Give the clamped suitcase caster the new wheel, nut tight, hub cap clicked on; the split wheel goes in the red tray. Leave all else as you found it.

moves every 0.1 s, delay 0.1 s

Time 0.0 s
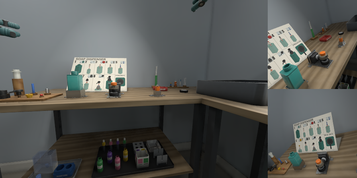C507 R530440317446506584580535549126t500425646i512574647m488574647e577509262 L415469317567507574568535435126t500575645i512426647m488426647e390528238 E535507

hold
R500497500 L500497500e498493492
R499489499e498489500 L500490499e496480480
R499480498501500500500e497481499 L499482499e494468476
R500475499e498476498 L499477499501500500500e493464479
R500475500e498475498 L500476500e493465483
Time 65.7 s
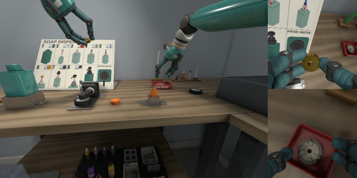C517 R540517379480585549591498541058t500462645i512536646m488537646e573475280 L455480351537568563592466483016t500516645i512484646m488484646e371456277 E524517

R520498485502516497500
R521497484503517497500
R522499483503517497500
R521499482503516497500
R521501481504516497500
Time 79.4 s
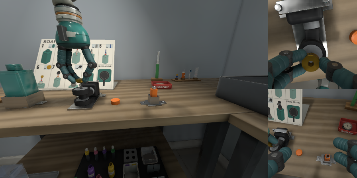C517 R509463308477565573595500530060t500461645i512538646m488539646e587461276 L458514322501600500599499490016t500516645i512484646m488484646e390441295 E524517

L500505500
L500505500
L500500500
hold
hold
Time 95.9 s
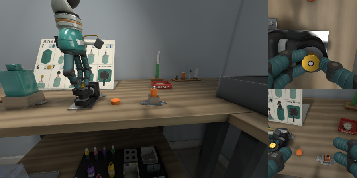C517 R509463308477565573595500530060t500461645i512538646m488539646e587461276 L458518322500600501499501400016t500516645i512483646m488484646e390442296 E524517

L500500500500554501500
L500500500500554501500
L500500500500554501500
L501500500500554501500
L501500500500554501500
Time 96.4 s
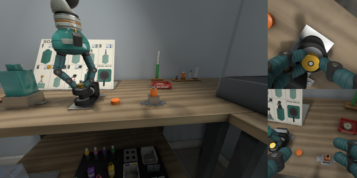C517 R509463308477565573595500530060t500461645i512538646m488539646e587461275 L457518322501600501420501439016t500516645i512483646m488484646e389442295 E524517

L501500500500554501500
L501500500500554501500
L501500499500554501500
L501500499500554501500
L501500499500554501500e499503501
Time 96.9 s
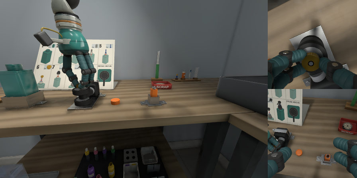C517 R509463308477565573595500530060t500461645i512538646m488539646e587461275 L457518322501600500410501544016t500517645i512484646m488484646e390442295 E524517

L501500499500554501500
L501500499500554502500
L501500499500554502500
L500500499500554501500
L500500498500553501500
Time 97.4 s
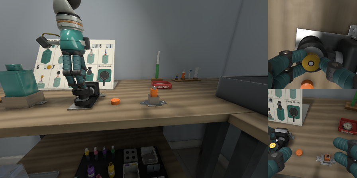C517 R509463308477565573595500530060t500461645i512538646m488539646e587461275 L458518323501600500480500598016t500517645i512484646m488484646e390442296 E524517

L500500498500554501500
L500500499500550501500t500487495i500509497m500509497
L500500499500530500500t500496498i500503499m500503499
L500500499500508500500t500501500i500499500m500499500
L499500500500497500500t500502500i500498500m500498500
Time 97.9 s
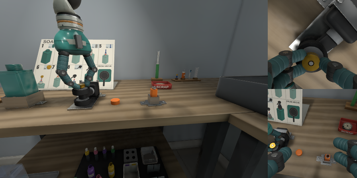C517 R509463308477565573595500530060t500461645i512538646m488539646e587461275 L458518322501600500568499573017t500517645i512483646m488484646e390442296 E524517

L500499500500492500500t500502500i500497500m500496500
L500499500500474500500t500502500i500497500
L499500500500456499500e499503500
L499500500500448499500
L499500500500446499500t500501500m500499500
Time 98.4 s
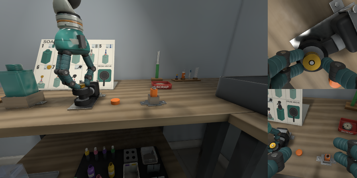C517 R509463308477565573595500530060t500461645i512538646m488539646e587461275 L458517322501600500537500593024t500521646i512480646m488480646e390442296 E524517

L500499500500445499500m500499500
L499500500500445499500
L499500500500445499500t500501500i500499500m500499500
L500500500500446499500
L500500500499446499500
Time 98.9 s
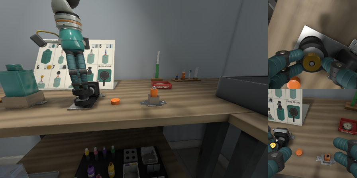C517 R509463308477565573595500530060t500461645i512538646m488539646e587461276 L457517322501600501449500586026t500522646i512479646m488479646e390442295 E524517

L500500499499445499500e500502501
L500500499500445499500
L499500499500445499500
L500500500500446499500
L500500500500446499500
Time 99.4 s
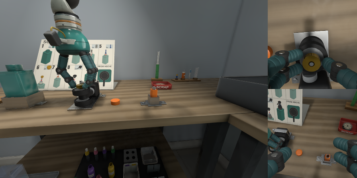C517 R509463308477565573595500530060t500461645i512538646m488539646e587461275 L457518322501600501400501501027t500523646i512479646m488479646e389442295 E524517

L501500500500445499500
L500500499499445499500
L500500499500445499500
L501500500500445499500e500503501
L501500500500446499500
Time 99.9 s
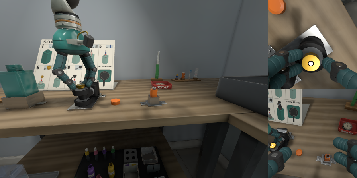C517 R509463308477565573595500530060t500461645i512538646m488539646e587461275 L457518322501600500447501415027t500523646i512479646m488479646e390441295 E524517

L500500500500446499500
L501499500500446499500
L501500500500445499500
L501500501500445499500
L500500501500446499500
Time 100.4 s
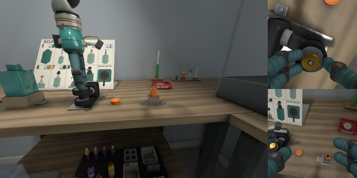C517 R509463308477565573595500530060t500461645i512538646m488539646e587461275 L458517322501600501553500415027t500523646i512479646m488479646e390441296 E524517

L500500500500446499500
L500500500500449499500
L500500500500468499500
L500500501500488500500
hold
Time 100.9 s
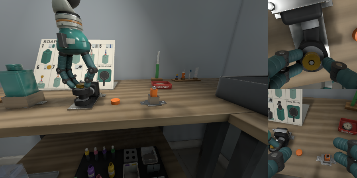C517 R509463308477565573595500530060t500461645i512538646m488539646e587461276 L458517322501600501599499487027t500523646i512479646m488479646e390441296 E524517

hold
L500500500500499500500t500496500i500504500m500503500
L500500500500497500500t500495500i500509500m500509500
L500500500500496499500t500495500i500504500m500504500
Lt500499500i500505500m500504500
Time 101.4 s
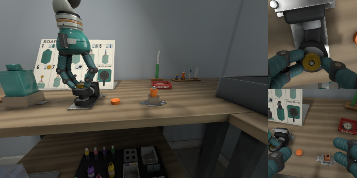C517 R509463308477565573595500530060t500461645i512538646m488539646e587461276 L458517322500600500600500491022t500520646i512482646m488481646e391440296 E524517

L500500499500509500500t500496498i500502499m500502499
L500500499500523501500t500489496i500507498m500507498
L500500499500537501500t500483493i500512495m500511496e500503501
L500500500500548501500t500483493i500514495m500512496
L500500500500553501500t500484493i500515494m500512495
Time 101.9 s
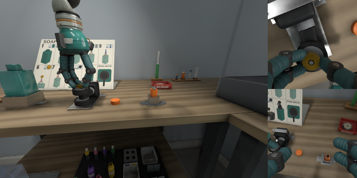C517 R509463308477565573595500530060t500461645i512538646m488539646e587461275 L458517322501600500593500462017t500517645i512483647m488484646e390441296 E524517

L500500500500554501500
L500500500500554501500
L500499500500554501500
L500499500500554500500
L500500500500554500500
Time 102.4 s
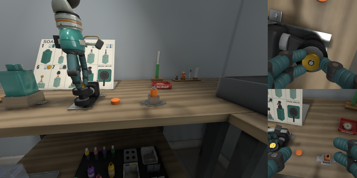C517 R509463308477565573595500530060t500461645i512538646m488539646e587461276 L458517322500600500528500404016t500517645i512484646m488485646e390441296 E524517

L500500500500554501500e499503501
L500499500500553501500
L500500500500554501500
L501500499500554501500
L501499499500554501500
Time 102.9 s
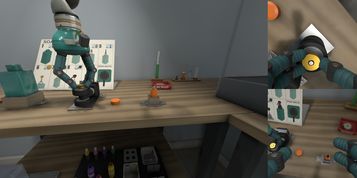C517 R509463308477565573595500530060t500461645i512538646m488539646e587461275 L457518322501600500427501432016t500517645i512484646m488485646e389442295 E524517

L501500499500554501500
L500500499500554501500
L500500499500554501500
L501500499500554501500
L501500499500554501500
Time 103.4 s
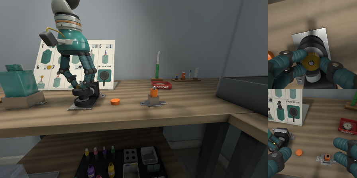C517 R509463308477565573595500530060t500461645i512538646m488539646e587461275 L457518322501600500403501525016t500517645i512484646m488485646e390442295 E524517

L500500499500554501500e500503501
L500500499500554501500
L500500499500554501500
L500500499500554501500
L500500499501554501500
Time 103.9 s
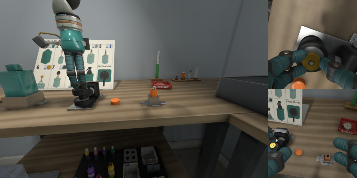C517 R509463308477565573595500530060t500461645i512538646m488539646e587461275 L458518322501600500460500592016t500517645i512484646m488485646e390442296 E524517

L500500499501554501500
L500500499500554502500
L500500499500550501500t500488495i500510496m500508497
L500500499500530500500t500496499i500504499m500503499
L500499500500508500500t500501500i500499500m500499500
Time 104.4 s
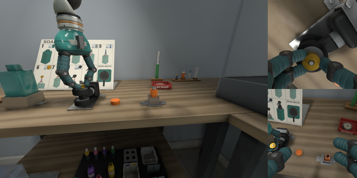C517 R509463308477565573595500530060t500461645i512538646m488539646e587461275 L458518322501600500563500578016t500517645i512484646m488485646e390442296 E524517

L500499500500497500500t500502500i500498500m500498500
L500499500500492500500t500503500i500497500m500497500
L499499500500474500500i500497500m500497500e498503500
L499499501500456499500
L499500501500447499500i500498500m500498500
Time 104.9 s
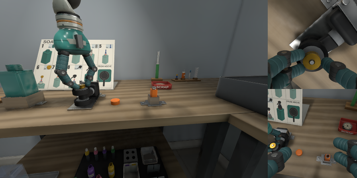C517 R509463308477565573595500530060t500461645i512538646m488539646e587461275 L458517322501600500554500584023t500521645i512481646m488482646e390442296 E524517

L500500500500446499500m500498500
L500500499500445499500t500501500i500499500
L500500500500446499500i500499500m500498501
L499500500500446499500
L499500500500445499500
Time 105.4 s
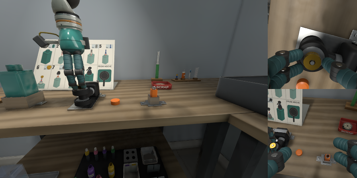C517 R509463308477565573595500530060t500461645i512538646m488539646e587461275 L457518322501600500459500591026t500522646i512479646m488479646e390442296 E524517

L499500500499445499500e499502500
L500500499499445499500
L500500499500445499500
L500500499500446499500
L500500500500446499500
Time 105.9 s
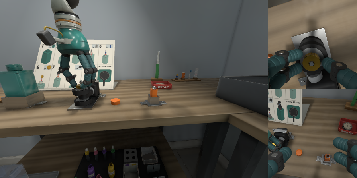C517 R509463308477565573595500530060t500461645i512538646m488539646e587461275 L457517322501600500401501512028t500523646i512478646m488478647e390442295 E524517

L500500500499445499500
L501500500500446499500
L500500499500446499500e501503501
L500500499500446499500
L500500500500445499500
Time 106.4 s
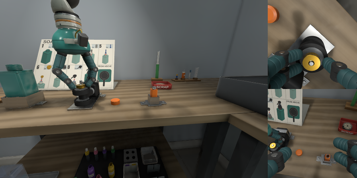C517 R509463308477565573595500530060t500461645i512538646m488539646e587461275 L457517322501600501430501429028t500523646i512478646m488478647e390442295 E524517

L501499500500446499500
L501500500499445499500
L501500500500446499500
L500500500500446499500
L500500500500445499500
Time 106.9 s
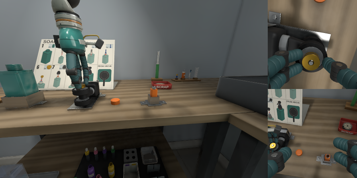C517 R509463308477565573595500530060t500461645i512538646m488539646e587461276 L458517322501600500525500403028t500523646i512478646m488478647e390441296 E524517

L500500501500445499500
L501500501500446499500e500502501
L501500500500449499500
L500500500500468500500
L500500500500489500500
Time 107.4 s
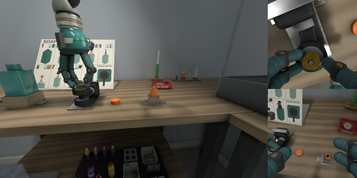C517 R509463308477565573595500530060t500461645i512538646m488539646e587461276 L458517322501600500595499469028t500523646i512478646m488478647e390441296 E524517

hold
hold
L500500501500498500500t500496500i500504500m500505500
L500500501500496500500t500495500i500505500m500506500
L500500501500496500500t500495500m500506500
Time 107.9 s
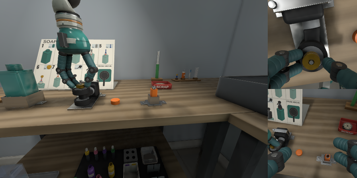C517 R509462308477565573595500530060t500461645i512538646m488539646e587461276 L458517322501600500599499488027t500523646i512478646m488478647e390441296 E524517

Lt500498500i500505500m500506500
L500500500500509500500t500500499i500505500m500501500
L500500500500523500500t500496498i500502499m500504498
L500500500500538500500t500489496i500506497m500508496
L500501499500549501500t500483494i500510496m500513495
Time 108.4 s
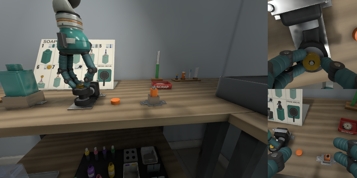C517 R509462308477565573595500530060t500461645i512538646m488539646e587461276 L458517322501600500597499477019t500520645i512484647m488483647e390441296 E524517

L500501499500554501500t500482493i500512495m500513495
L500500500500554501500m500513495
L499500500500554501500t500486495i500510496m500512496
L499501500500555501500t500489496i500508497m500510497
L499501500500555501500e497504500
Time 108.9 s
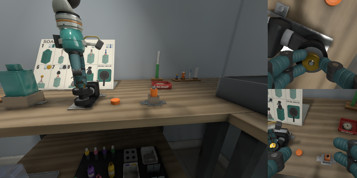C517 R509462308477565573595500530060t500461645i512538646m488539646e587461276 L458517322501600500536500407016t500517645i512484646m488484646e390441296 E524517

L499501500500555501500
L499501500500555501500
L500501501500555501500t500487495i500510497m500511496
L500501501500555501500t500489496i500508498m500510497
L500501501500555501500t500488495i500509497m500510496
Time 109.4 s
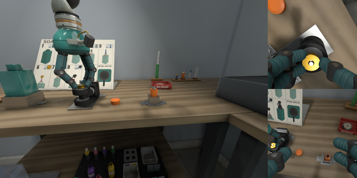C517 R509463308477565573595500530060t500461645i512538646m488539646e587461276 L457518322501600500447501415016t500517645i512484646m488484647e390442296 E524517

L500502501500555501500t500486495i500510497m500512496
L500502501500555501500t500484494i500511496m500513495
L500501501500555501500t500484493i500512495
L500502501500551501500m500513495
L500502500500532500500
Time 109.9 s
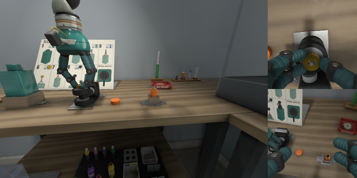C517 R509463308477565573595500530060t500461645i512538646m488539646e587461276 L457518322501600500401501512016t500517645i512484646m488484647e390441296 E524517

L500501500500512500500
hold
hold
L500502500500509500500t500480491i500515495m500517494
L500502500500519501500t500468481i500524488m500526487e500504502
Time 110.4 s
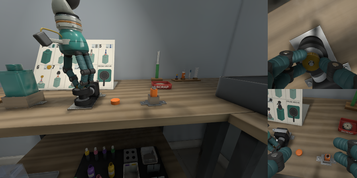C517 R509463308477565573595500530060t500461645i512538646m488539646e587461276 L457518322501600500408501540016t500517645i512484646m488484646e390441296 E524517

L501501500500523501500t500462475i500530484m500532483
L500502500500523500500
L501501500500523500500t500462475
L501501500500523501500
L501501500500523501500
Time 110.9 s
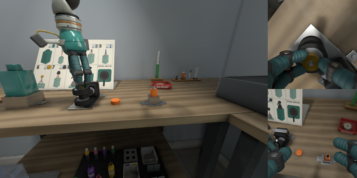C517 R509463308477565573595500530060t500461645i512538646m488539646e587461276 L457518322501600500428501569014t500516644i512485645m488485646e390442296 E524517

L501501500500523500500
L501501500500524500500
L501501500500523501500
L501501500501517501500
L501501500501512500500
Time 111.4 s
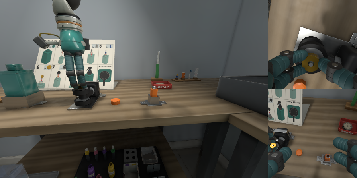C517 R509463308477565573595500530060t500461645i512538646m488539646e587461276 L457518323501600500467500594014t500516644i512485645m488485646e390442296 E524517

L501501500500509500500
L500500500500498500500
hold
hold
hold
